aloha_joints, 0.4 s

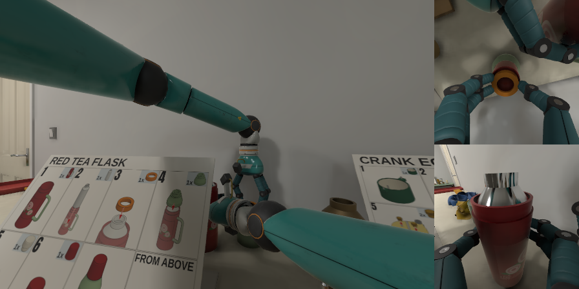R joints 75 -4 -72 53 74 -2 78, 480 366 117, 31 93 -20, 95 -31 1, 70, tips 0 -47 145, 12 40 146, -12 40 146. L joints 99 53 -102 64 -68 73 115, 582 281 111, -1 -1 -100, 0 100 -1, 38, tips 0 27 145, 12 -28 146, -12 -28 146. Torso joints 483. Base. Head 41 0. Camera 176 59 292, 75 66 0, 66 -75 0
[1.731, 0.928, -1.780, 1.109, -1.180, 1.268, 2.011, 0.30, 0.000, 0.027, 0.145, 0.012, -0.028, 0.146, -0.012, -0.028, 0.146, 1.307, -0.077, -1.256, 0.926, 1.284, -0.039, 1.362, 0.56, 0.000, -0.047, 0.145, 0.012, 0.040, 0.146, -0.012, 0.040, 0.146, 0.483, 0.000, 0.000, 0.000, 0.715, 0.001]

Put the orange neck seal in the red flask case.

[1.798, 0.966, -1.767, 1.130, -1.167, 1.345, 2.014, 0.18, 0.000, 0.016, 0.142, 0.012, -0.018, 0.144, -0.012, -0.019, 0.144, 1.307, -0.078, -1.256, 0.925, 1.283, -0.041, 1.361, 0.44, 0.000, -0.015, 0.140, 0.012, 0.015, 0.140, -0.012, 0.015, 0.140, 0.483, 0.000, 0.000, 0.000, 0.715, 0.000]
